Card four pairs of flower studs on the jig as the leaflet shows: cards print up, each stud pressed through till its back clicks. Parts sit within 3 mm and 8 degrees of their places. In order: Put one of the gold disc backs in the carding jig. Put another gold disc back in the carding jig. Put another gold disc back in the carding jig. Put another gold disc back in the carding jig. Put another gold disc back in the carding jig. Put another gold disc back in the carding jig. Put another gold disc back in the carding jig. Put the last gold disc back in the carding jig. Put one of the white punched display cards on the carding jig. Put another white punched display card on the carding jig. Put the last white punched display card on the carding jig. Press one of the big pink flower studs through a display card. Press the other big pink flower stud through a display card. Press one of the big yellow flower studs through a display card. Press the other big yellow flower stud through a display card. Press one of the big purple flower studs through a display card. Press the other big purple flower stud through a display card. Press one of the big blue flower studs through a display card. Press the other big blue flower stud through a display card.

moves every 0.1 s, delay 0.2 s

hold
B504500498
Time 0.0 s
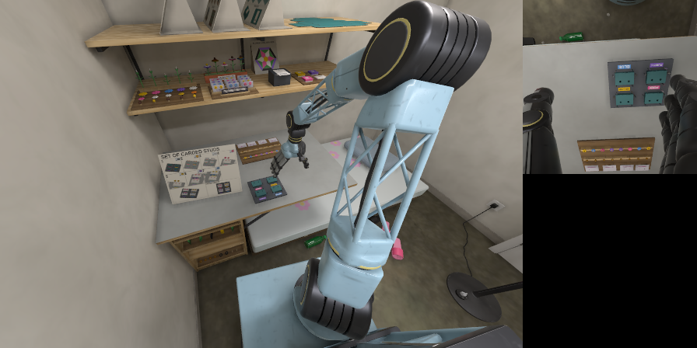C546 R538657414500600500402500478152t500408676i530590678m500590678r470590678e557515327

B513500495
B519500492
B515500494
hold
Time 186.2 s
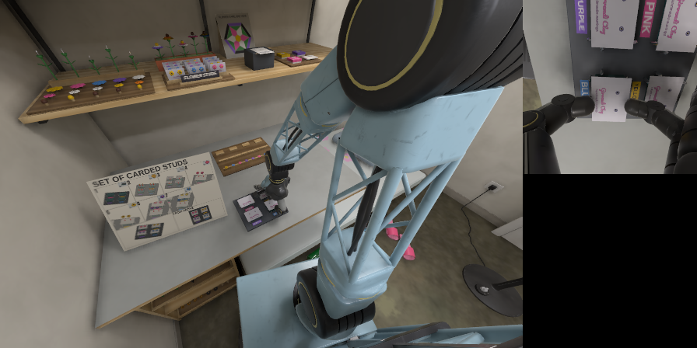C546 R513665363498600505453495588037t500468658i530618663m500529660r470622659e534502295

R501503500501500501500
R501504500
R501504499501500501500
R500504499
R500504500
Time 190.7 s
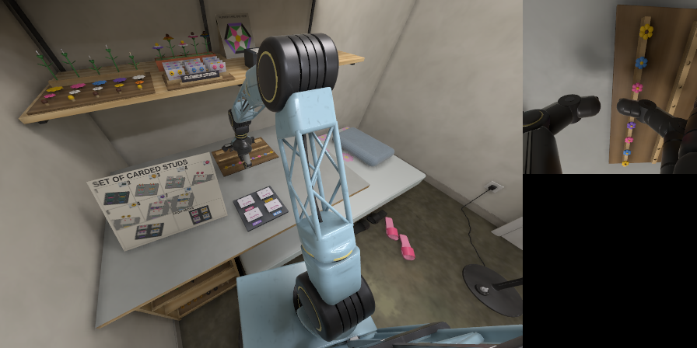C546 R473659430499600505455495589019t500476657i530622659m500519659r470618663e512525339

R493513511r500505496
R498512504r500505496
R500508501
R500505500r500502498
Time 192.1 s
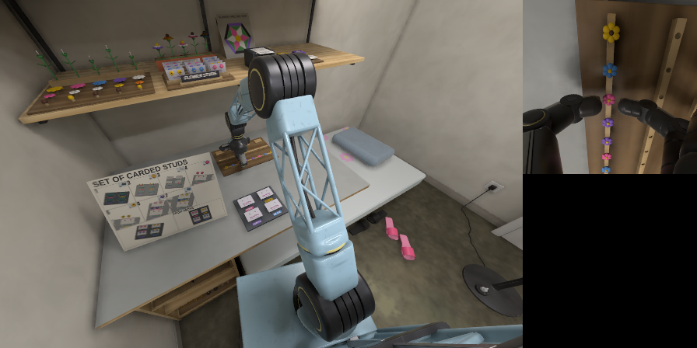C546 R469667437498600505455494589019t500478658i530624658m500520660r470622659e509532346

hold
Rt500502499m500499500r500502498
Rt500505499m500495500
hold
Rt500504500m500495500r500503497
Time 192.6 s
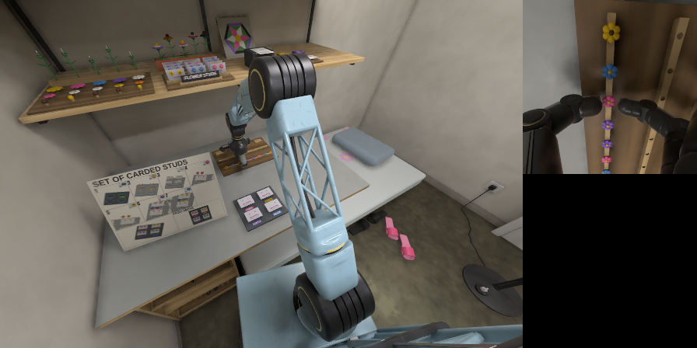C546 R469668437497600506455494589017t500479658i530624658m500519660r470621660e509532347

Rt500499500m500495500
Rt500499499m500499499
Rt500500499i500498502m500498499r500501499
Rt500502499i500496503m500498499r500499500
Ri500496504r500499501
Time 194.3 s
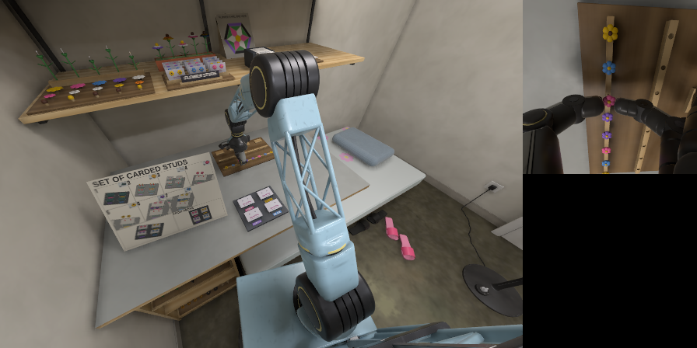C546 R469663437497600506455494589011t500481658i530618663m500515660r470613665e510530345

R509492477
R513494466
R515495459
R516496454499499500500
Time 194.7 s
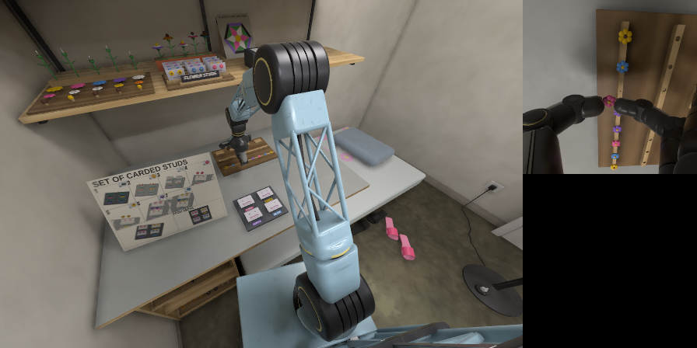C546 R472659428497600506455493589011t500481658i530618663m500515660r470613665e513523337

R516497450
R515498449
R513499449
R510500449
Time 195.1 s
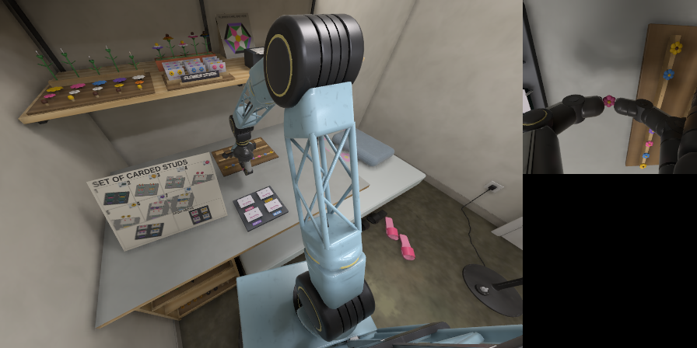C546 R478658410497600506454493589011t500481658i530618663m500515660r470613665e517516327

R507501448499501499500
R500502449
R493503452500502499500
R490504460
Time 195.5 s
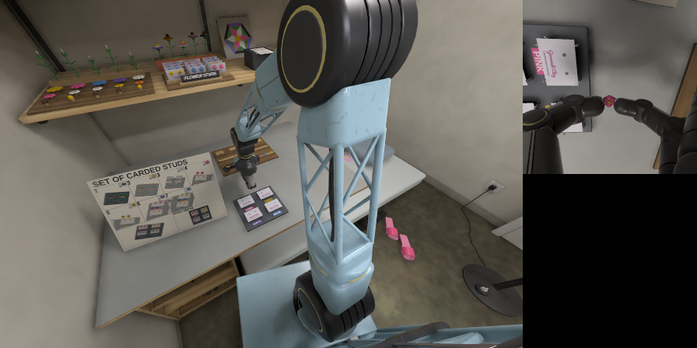C546 R482658388497600506455493589011t500481658i530618663m500515660r470613665e521509312

R490505468499502500500
R493507479
R495509488
R498509495
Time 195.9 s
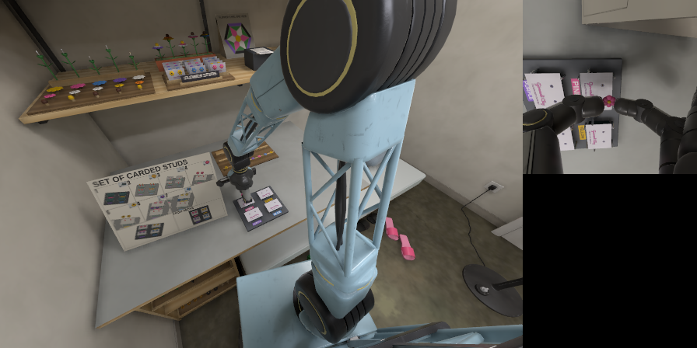C546 R477660371498600506457493590011t500481658i530618663m500515660r470613665e522505302

R500507499
R500504500
hold
hold
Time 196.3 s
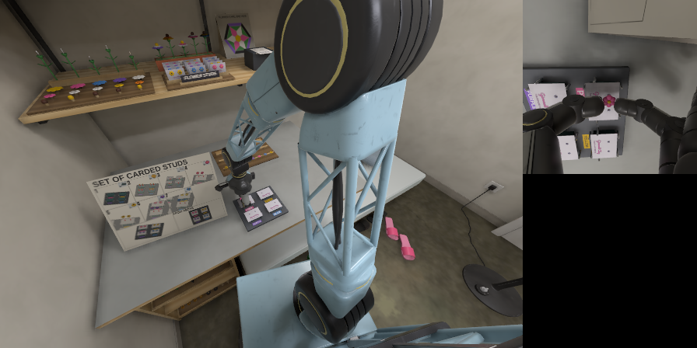C546 R477663369498600506457494590011t500481658i530618663m500515660r470613665e520506303

hold
R501501501500499500500m500497498r500500501
R501502501500497500500
R501502501500497500500
R501501500500497500500
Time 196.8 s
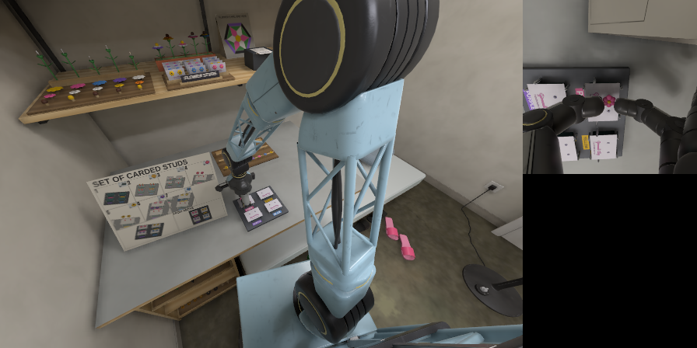C546 R477664370498600506455494589011t500481658i530618663m500515660r470614665e520506304

hold
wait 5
R500501500
hold
R500502500
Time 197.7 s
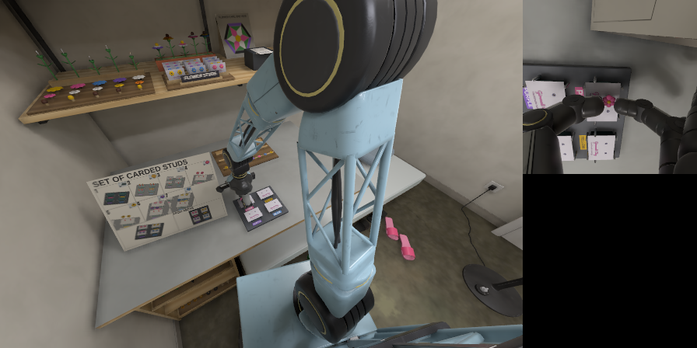C546 R477664370498600506453494588011t500481658i530618663m500515660r470613666e520506305

R500502500
R500503500
R500503500
hold
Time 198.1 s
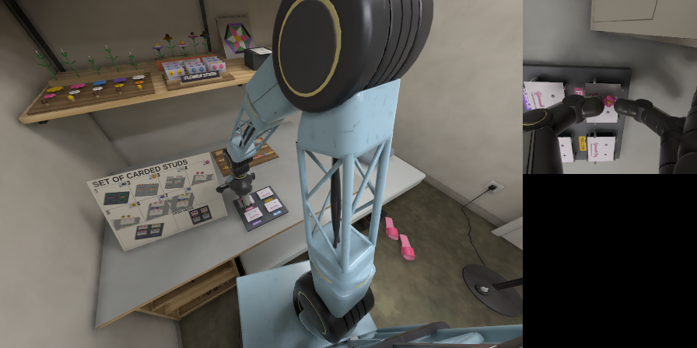C546 R477665370498600506453494588011t500481658i530618663m500515660r470613666e520507305

hold
hold
Rt500503499i500499501m500494497r500498501
R500502500t500504499i500496503r500495503
R500503500i500494505r500493505
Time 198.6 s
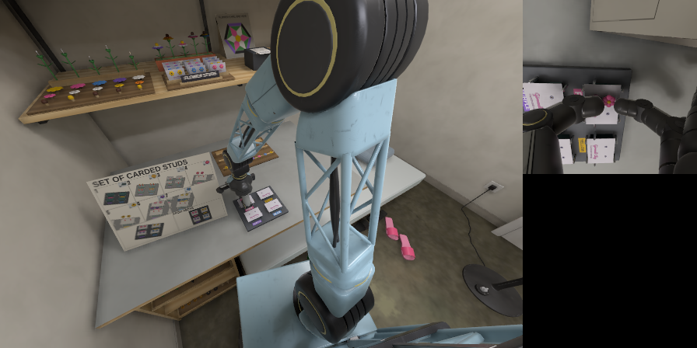C546 R477666370498600506453494588011t500481658i530618663m500515660r470613666e520507306

R500504500i500493505m500494497r500492505
R500503500t500504498i500494504r500492505
R500503500
R500504500r500495503
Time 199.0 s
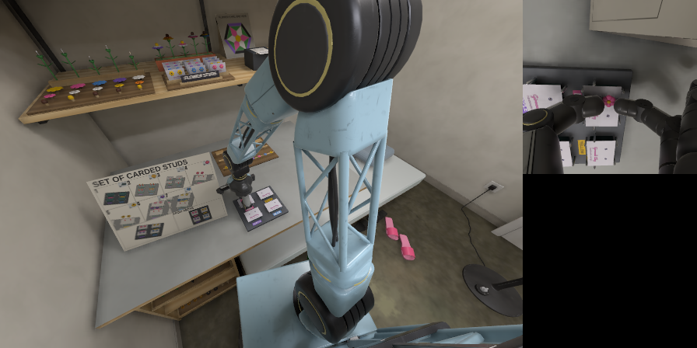C546 R477667370498600505453494588011t500481658i530608670m500515660r470604672e519507307

R500505500
R500506500
R500506500
R500507500i500504498r500499500
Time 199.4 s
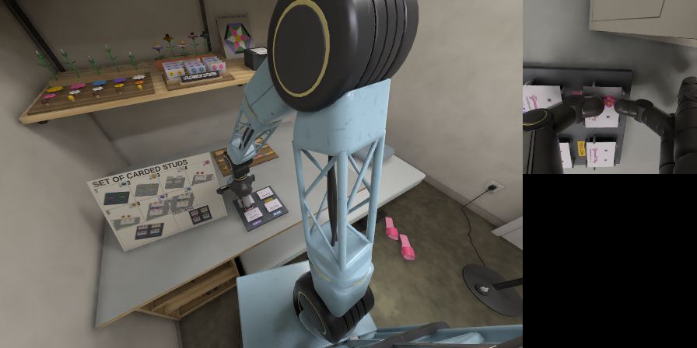C546 R477667370498600506453494588011t500481658i530604673m500516659r470600674e519507307

R501507500
R500500500
Rr500498501
Ri500499500r500497501
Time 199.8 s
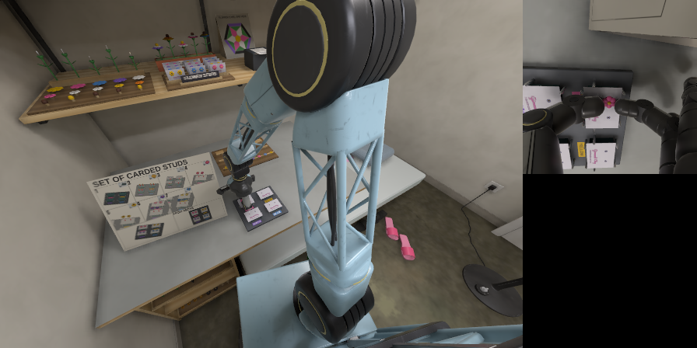C546 R477668370498600505453494588011t500481657i530607671m500516659r470599675e519507307

hold
Ri500497501
Ri500495503r500499500
Rt500504498i500494503
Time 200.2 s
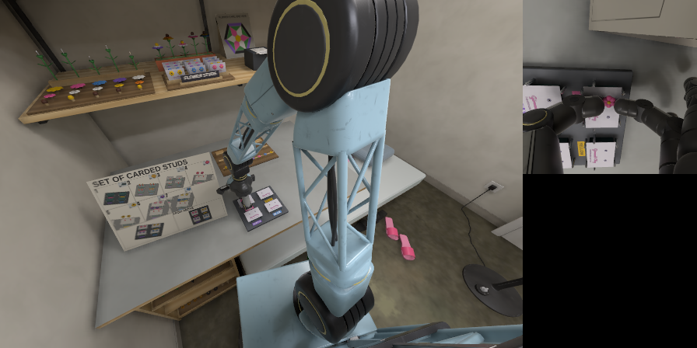C546 R477667370498600505453494588011t500481658i530605671m500515659r470595676e519507307

Rt500503499m500495499
R500500500t500501500i500501499m500498500
R500499500t500499500i500505497m500501500r500501500
hold
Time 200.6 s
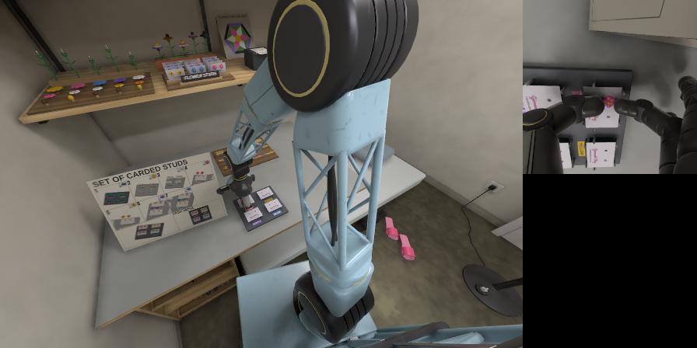C546 R477667370498600505453494588011t500481658i530600674m500515660r470595676e519507307

Rt500499500
Rt500498500i500505497m500503500r500505498
Rt500497500i500512492m500504500r500516491
Rt500498500i500514490r500522487
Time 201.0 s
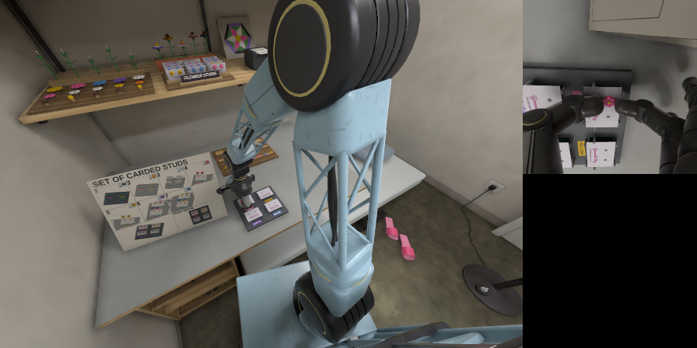C546 R477667370498600505453494588013t500480658i530605671m500516660r470596676e519507307

Ri500514490r500520487
Ri500510492r500514490
R501499500r500507494
R501495500i500503497r500505496
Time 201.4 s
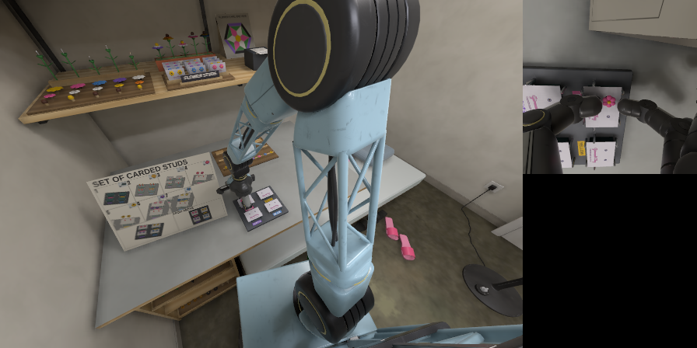C546 R477667370498600506453494588018t500478658i530620661m500520660r470618663e519507307

R500489501i500502498r500504496
R501483505
R504480511
R507483525
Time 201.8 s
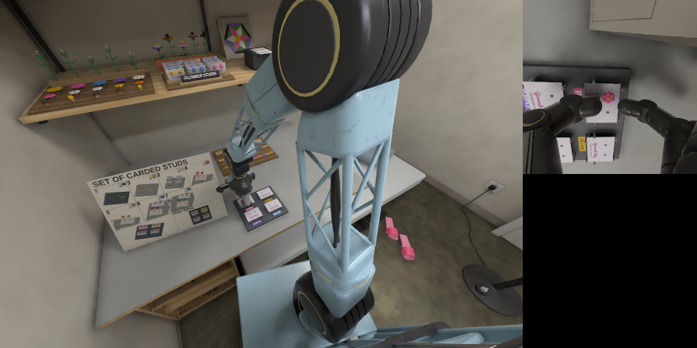C546 R477664370498600506453494588019t500478658i530624657m500520660r470623658e520507305

R511490537
R513495546
R514496549
R513498549
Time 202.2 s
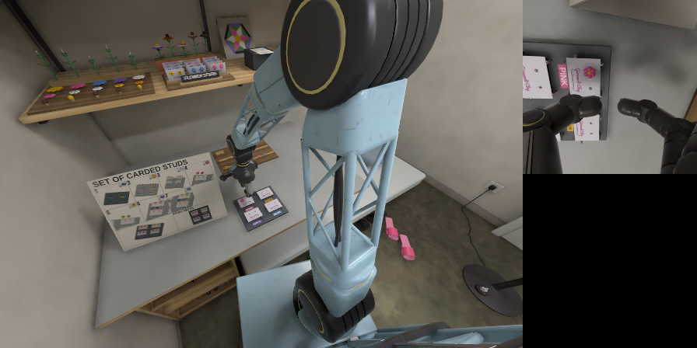C546 R481658382498600505453494588019t500478658i530624657m500520660r470624657e522506306

R512499549
R512500549
R512500550
R511501550
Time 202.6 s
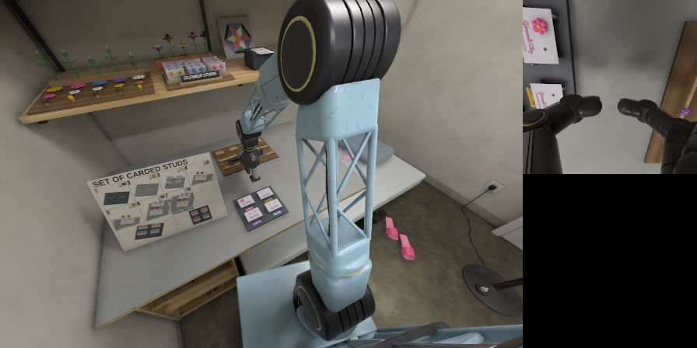C546 R486657403498600505453495588019t500478658i530624657m500520660r470624657e522511318

R511502549
R511503549
R510503550501501501500
R509504549
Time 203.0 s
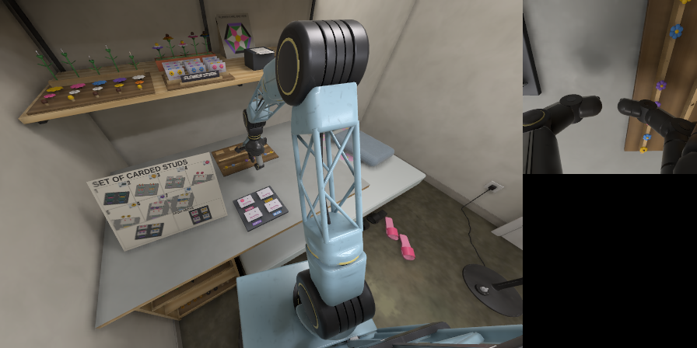C546 R491657425498600505453495588019t500478658i530624657m500520660r470624657e522518332

R509504545
R507506538501501500500
R506508530
R503512518
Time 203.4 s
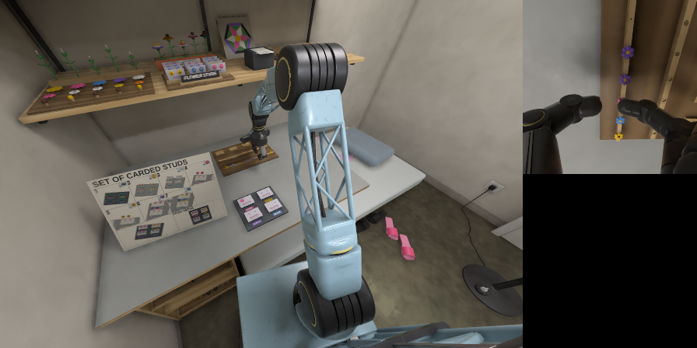C546 R496659446497600504455495589019t500478658i530624657m500520660r470624657e522529348

R502513508
R501511502
R500507500
R500504500
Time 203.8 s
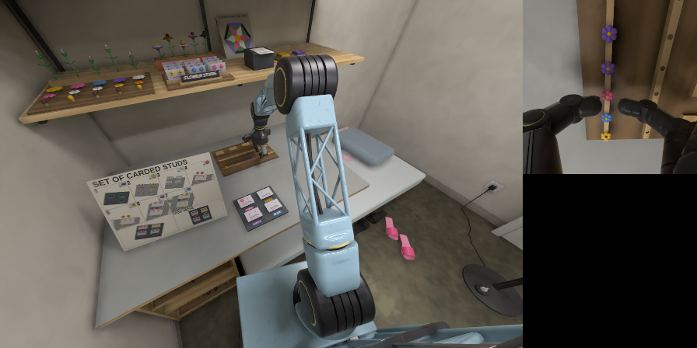C546 R497664452497600505455494589019t500478658i530624657m500520660r470624657e522534353

hold
hold
hold
R500503499
R501506498
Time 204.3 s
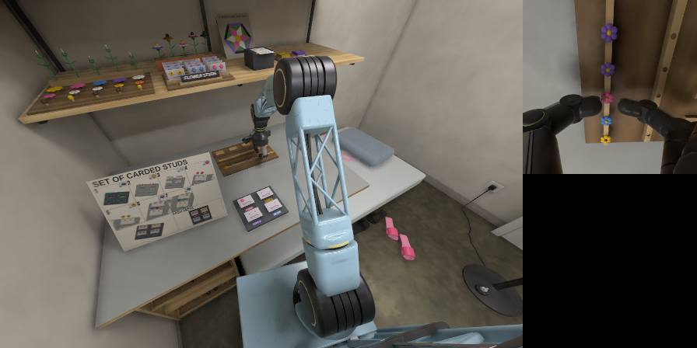C546 R497665452497600505455494589019t500478658i530624657m500520660r470624657e522534354

R501506498
R500504499
R500502500
hold
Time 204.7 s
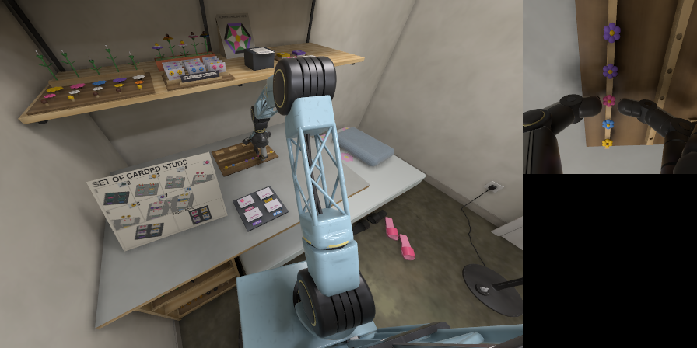C546 R497668451497600505455494589019t500478658i530624657m500520660r470624657e522535354

Rt500502500m500499500
Rt500505500m500496500
hold
Rt500504500m500496500
Rt500499500m500496500
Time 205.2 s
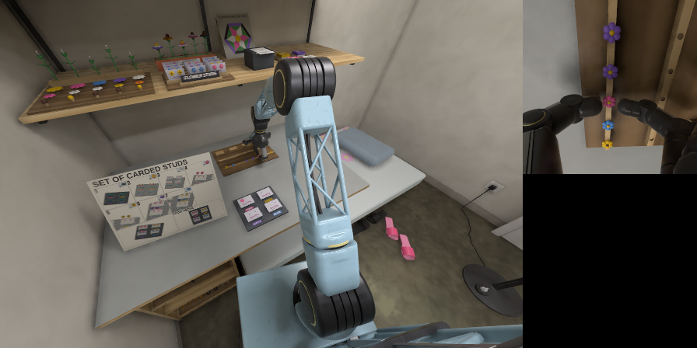C546 R497668451497600505455494589017t500479658i530624657m500519660r470624657e522535354

Rt500499500m500499500
Rt500500499i500497503m500498499r500496503
Rt500501499i500496504m500499499r500494505
Rt500502499i500495505m500498499r500494505
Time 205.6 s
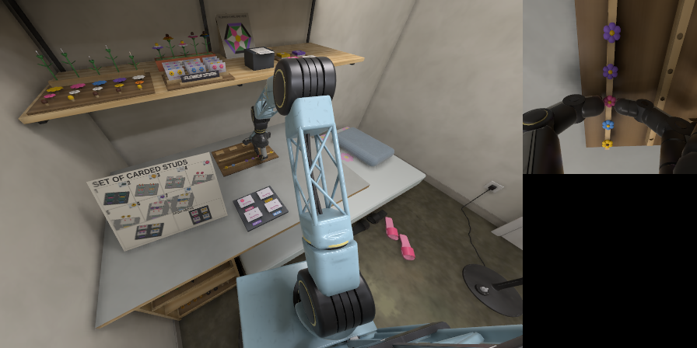C546 R497668451497600505455494589012t500480658i530624657m500516660r470624657e522535354

Ri500492506r500496504
Ri500495504r500495504
Ri500498502r500495504
R500498500i500497502
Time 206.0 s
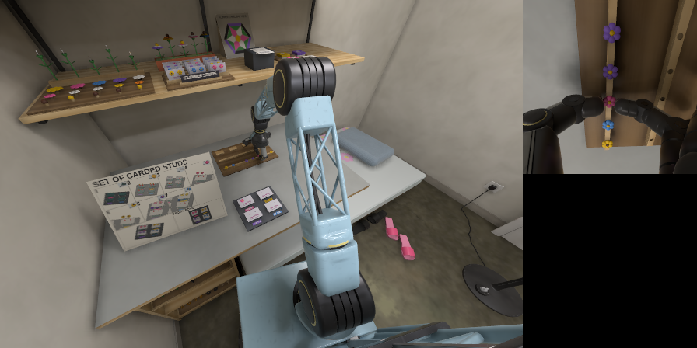C546 R497668451497600505455494589012t500481658i530620662m500516660r470619662e522535354

R500496500
R500494500i500499501r500498501
R500492500i500499501
R500491500
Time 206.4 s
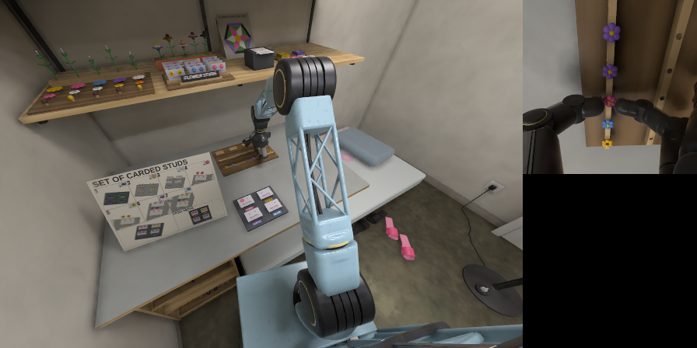C546 R497667451497600505455494589011t500481658i530614666m500516660r470614665e522534354

R500490500i500501499
R500490499
R500489497i500501499
R498490487
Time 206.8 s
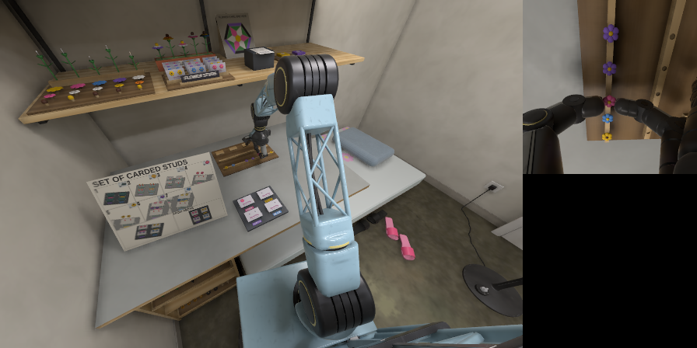C546 R497663451497600505455494589011t500481658i530614666m500516660r470612666e523532352

R496492476
R494494465i500498501
R493495458500501500500
R492496453
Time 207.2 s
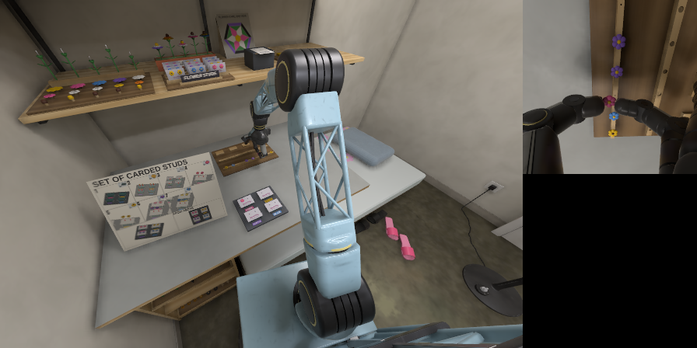C546 R496659444497600506455493589011t500481658i530615665m500516660r470613666e523526345

R492496451
R492497450
R491498450499501500500
R491499450
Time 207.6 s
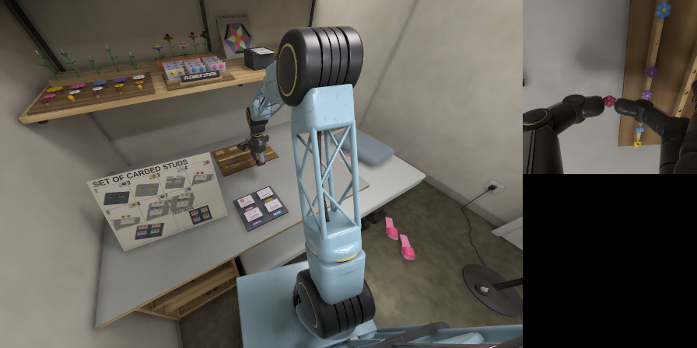C546 R492658424497600507456493589011t500481658i530613666m500516660r470613666e523517331

R491500450
R492501450
R492502450499501499500
R491503451
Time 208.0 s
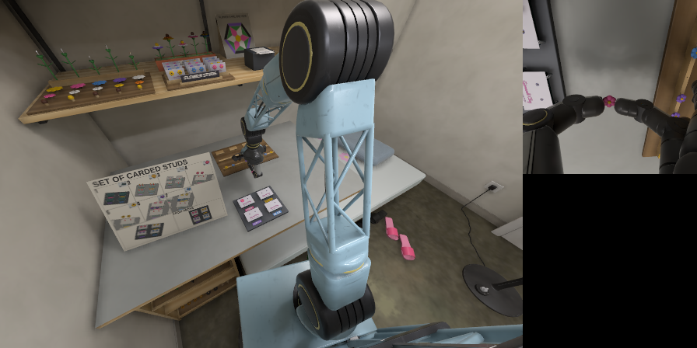C546 R489657405497600506456493590011t500481658i530613666m500516660r470613666e523512320

R491503453
R494504460
R495504468
R496506478
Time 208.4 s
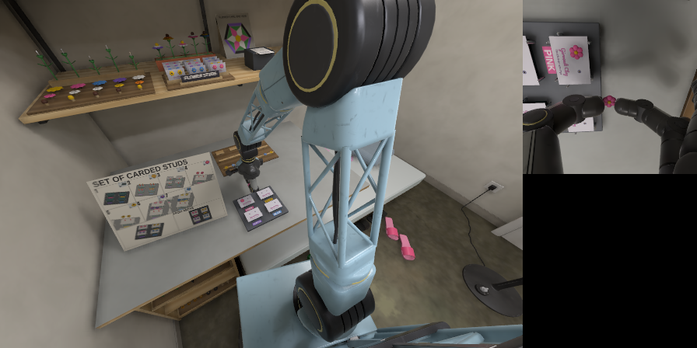C546 R485659384498600506457493590011t500481658i530613666m500516660r470613666e523507308

R497508486
R499509494
R500507499
hold
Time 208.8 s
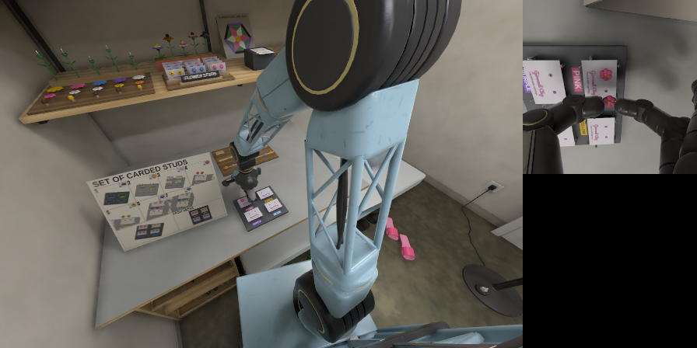C546 R483661374498600506457494590011t500481658i530613666m500516660r470613666e523506304

hold
R500500500
hold
hold
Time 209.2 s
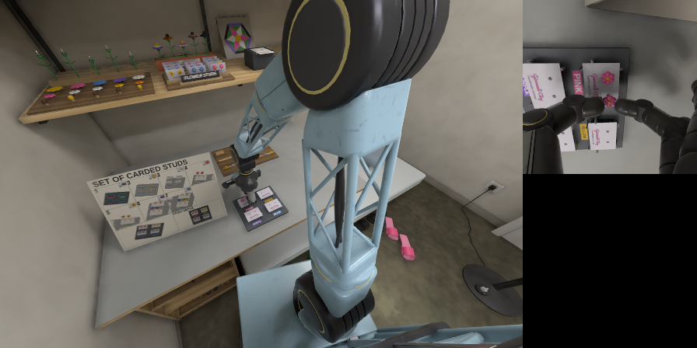C546 R483663373498600506457494590011t500481658i530613666m500516660r470613666e523506305

R501501500
R501502499500499501500
R501502499
R501501499500498500500
R500501499
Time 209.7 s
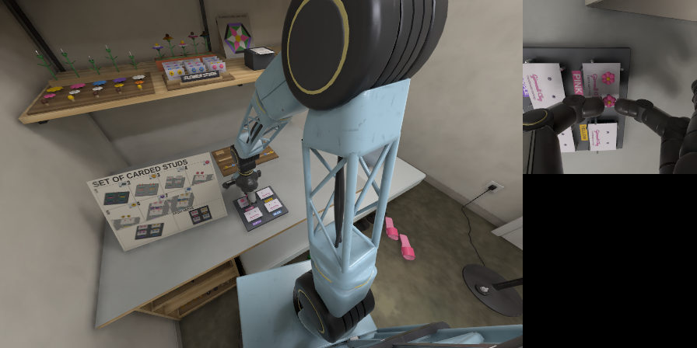C546 R483664373497600506457494590011t500481658i530613666m500516660r470613666e523506305

hold
hold
hold
hold
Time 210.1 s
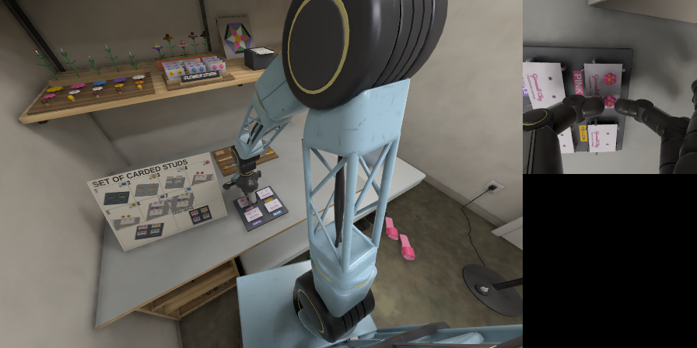C546 R483664373497600505455494589011t500481658i530613666m500516660r470613666e523506306

hold
R500501500
hold
R500502500
R500502500
R501503500
R501503500
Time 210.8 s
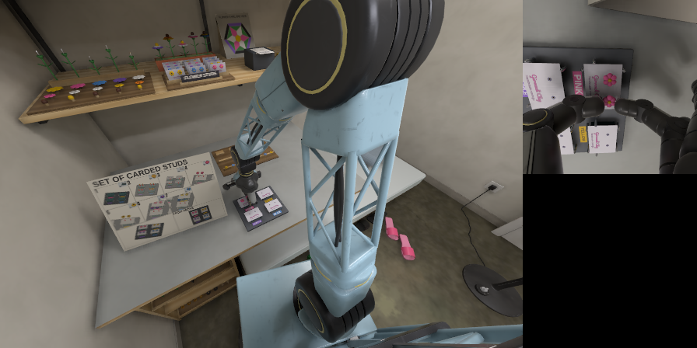C546 R483665373497600505455494589011t500481658i530613666m500516660r470613666e522506306

hold
hold
hold
Rt500503499i500498502m500495497r500498501
R500502500i500493505m500494497r500493504
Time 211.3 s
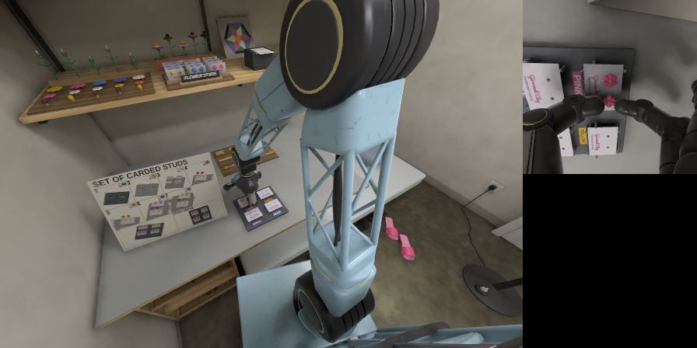C546 R483666373497600505455494589011t500481658i530613666m500516660r470613666e522507307

R500503500i500492505r500492505
R500504500i500492505r500493504
R500503500t500504498i500493504r500493504
R500503500i500493504r500493504
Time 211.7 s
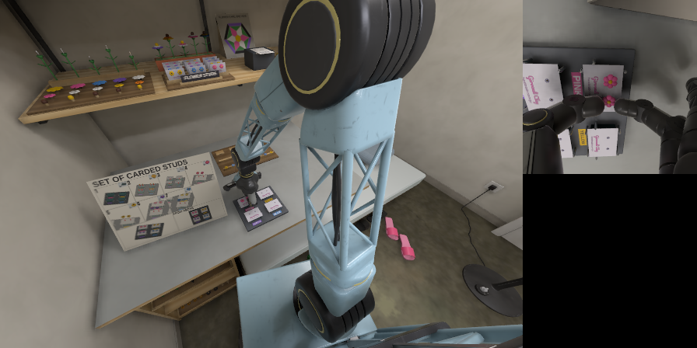C546 R483667373497600505455494589011t500481658i530606670m500515659r470606670e522507307

R500505500
R500505500i500495502r500494503
R500506500
R500507500i500497501r500496502
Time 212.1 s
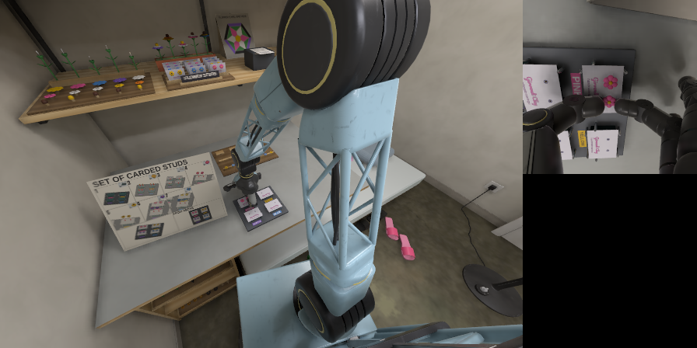C546 R483668373497600506455494589011t500481657i530600674m500516659r470599674e521507308

R500507500i500497501
R500500500
hold
hold
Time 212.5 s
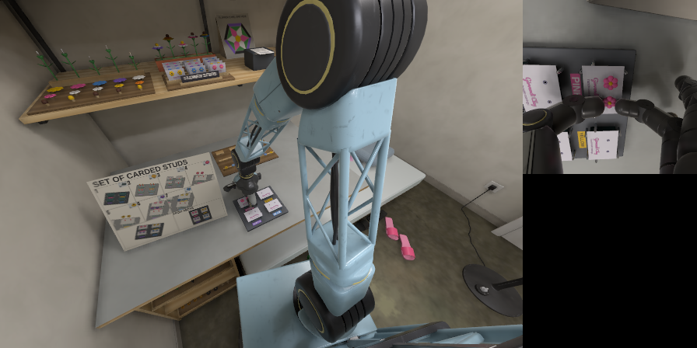C546 R483668373497600505455494589012t500481657i530596676m500516659r470595676e521507309

hold
hold
hold
hold
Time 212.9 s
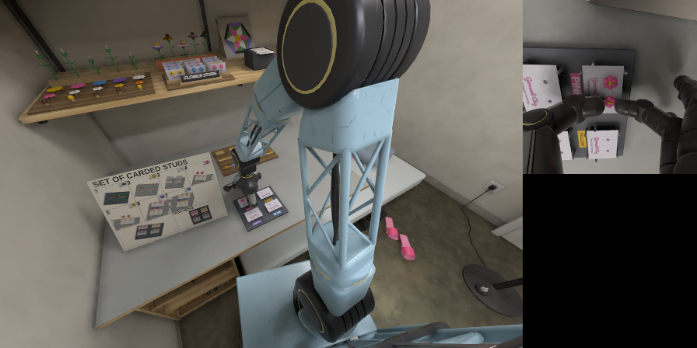C546 R483667373497600505455494589011t500481657i530595676m500516659r470595676e521507308

R500500500m500495498
Rt500501499m500498499
R500499500t500499500m500500499
Rm500501500
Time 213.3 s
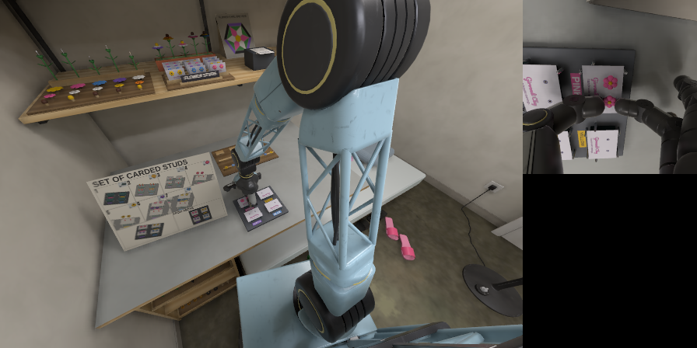C546 R483667373497600505455494589011t500481658i530595676m500516660r470595676e521507308

Rt500499500
Rt500498500i500505497m500503501r500505497
Rt500497500i500517491r500516491
Ri500520489r500517491
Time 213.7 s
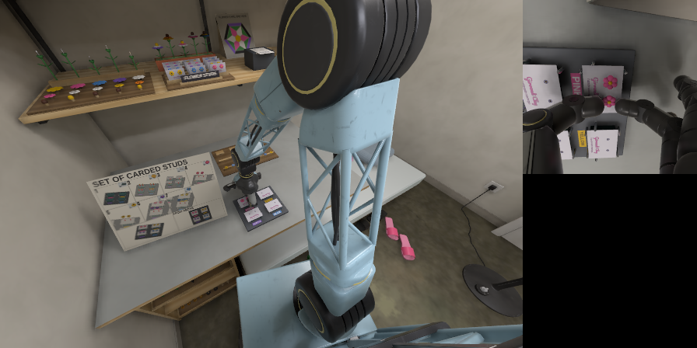C546 R483667373497600505455494589013t500480658i530595676m500517659r470595676e521507308

Ri500517489m500502500r500522486
R500495500i500514490r500516489
R500488501i500511492m500501500r500512491
R500482507r500506495
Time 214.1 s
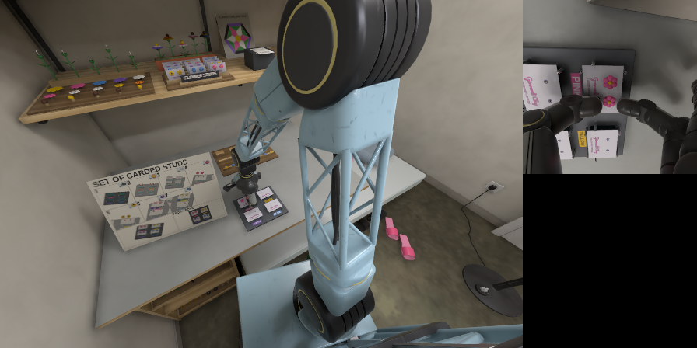C546 R483667373497600505455494589018t500478657i530616664m500520660r470618662e522507307

R499480515i500504497
R497485530r500501499
R496492542500499500500r500503497
R493497550
